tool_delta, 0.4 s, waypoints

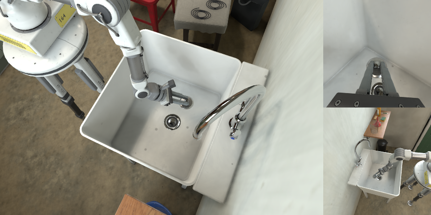R 38 913 399, 73 68 6, 9 0 -100, 19. Camera 1657, -7 93 37, 100 8 0

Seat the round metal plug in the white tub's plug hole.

R365529523504500497481
